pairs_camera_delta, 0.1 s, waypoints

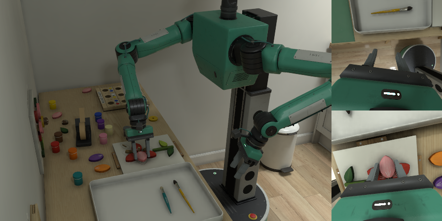R -101 192 1541, 10 98 16, -95 14 -29, 45. L 257 217 1323, -42 81 40, -6 -47 88, 56. Base. Camera 936, 1 -88 -47

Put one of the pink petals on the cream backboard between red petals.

R: position x=+0 y=+0 z=+0 rotation rx=-0.5 ry=+0.2 rz=-0.4 grip=+11 | L: position x=+0 y=-1 z=+0 | base forward=+0 left=+0 turn_left=+0.0
